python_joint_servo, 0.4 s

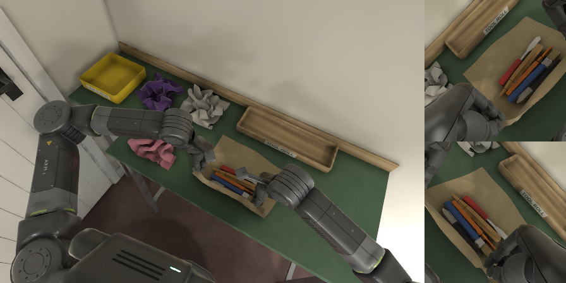R joints 100 38 -75 114 83 -91 63, 439 -86 80, -36 0 -93, 91 24 -35, 0, tips 14 41 125, 23 50 126, 2 48 125, -10 43 56, -22 42 51. L joints 104 44 -82 115 86 -85 58, 444 118 77, -36 0 -93, -90 26 34, 0, tips 16 -48 123, 25 -54 127, 5 -41 121, -10 -43 56, -22 -42 51. Torso joints 174. Base. Camera 164 -59 775, 47 23 -85, 49 -87 4
right.servo_j([1.737, 0.657, -1.313, 1.996, 1.444, -1.597, 1.104])
right.gripper.move(0.000)
right.move_thumb(0.014, 0.041, 0.125)
right.move_index(0.023, 0.050, 0.126)
right.move_middle(0.002, 0.048, 0.125)
right.move_ring(-0.010, 0.043, 0.056)
right.move_little(-0.022, 0.042, 0.051)
left.servo_j([1.820, 0.772, -1.424, 2.008, 1.506, -1.489, 1.010])
left.gripper.move(0.000)
left.move_thumb(0.016, -0.048, 0.123)
left.move_index(0.025, -0.054, 0.127)
left.move_middle(0.005, -0.041, 0.121)
left.move_ring(-0.010, -0.043, 0.056)
left.move_little(-0.022, -0.042, 0.051)
torso.move(0.174)
base.move(0.000, 0.000, 0.000)

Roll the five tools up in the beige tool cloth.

right.servo_j([1.724, 0.593, -1.313, 1.768, 1.517, -1.617, 0.950])
right.move_thumb(0.018, 0.063, 0.116)
right.move_index(0.020, 0.039, 0.122)
right.move_middle(0.005, 0.038, 0.120)
right.move_ring(-0.011, 0.043, 0.056)
right.move_little(-0.021, 0.041, 0.051)
left.servo_j([1.816, 0.690, -1.448, 1.785, 1.595, -1.513, 0.876])
left.move_thumb(0.017, -0.064, 0.116)
left.move_index(0.021, -0.039, 0.121)
left.move_middle(0.005, -0.038, 0.120)
left.move_little(-0.021, -0.042, 0.051)
